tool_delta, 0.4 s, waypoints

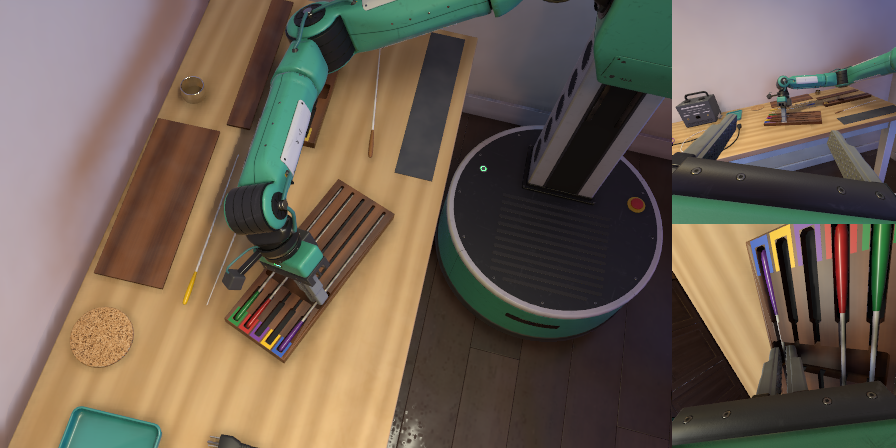R 1 1108 422, 43 85 -30, -70 52 49, 7. L 508 825 232, -91 7 41, 41 33 85, 110. Camera 1132, 3 90 44, 100 -3 0

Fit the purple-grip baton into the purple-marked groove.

R500503503500500500502 L500500500500500500500
